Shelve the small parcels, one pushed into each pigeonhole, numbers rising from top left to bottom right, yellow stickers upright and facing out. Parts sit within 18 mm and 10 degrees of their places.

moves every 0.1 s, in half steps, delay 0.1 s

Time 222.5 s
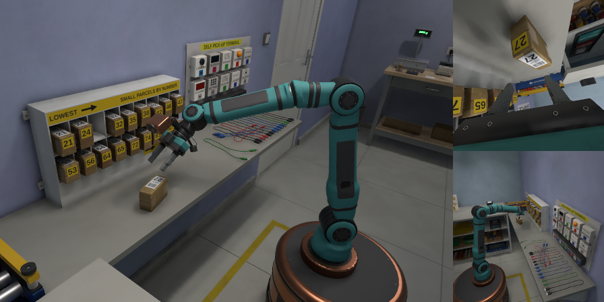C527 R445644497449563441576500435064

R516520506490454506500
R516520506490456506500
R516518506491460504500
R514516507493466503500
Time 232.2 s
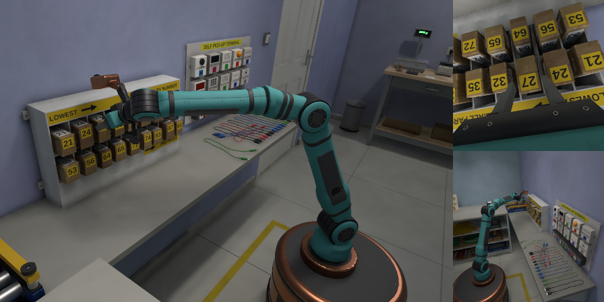C527 R406608496430554546445500416054

R598472440
R590464445
R572464455
R555470466
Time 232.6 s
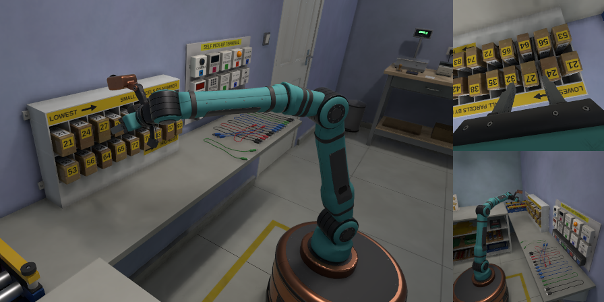C527 R422602486430554546445500416054

R533480480
hold
hold
hold
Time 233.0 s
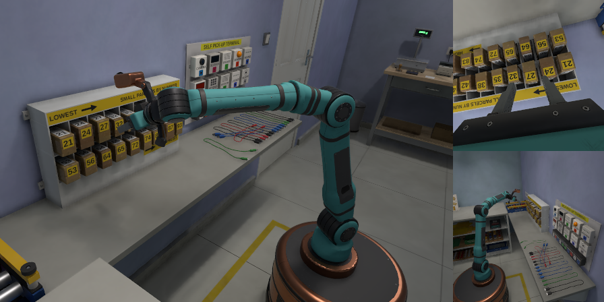C527 R425600483430554546445500417054

hold
hold
hold
R505494502
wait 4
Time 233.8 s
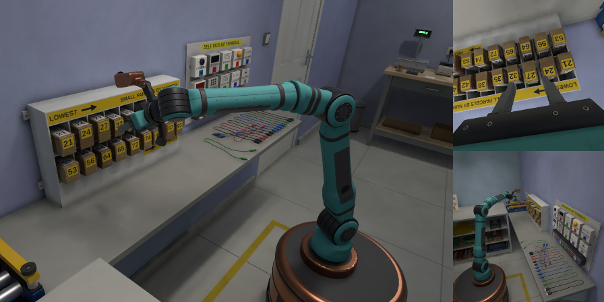C527 R426600483430554546445500417054

hold
hold
hold
hold
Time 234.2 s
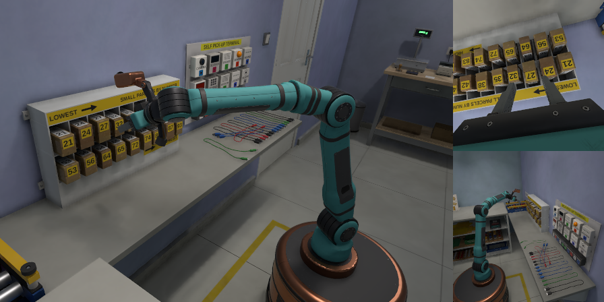C527 R426600483430554546445500417054

hold
hold
hold
hold
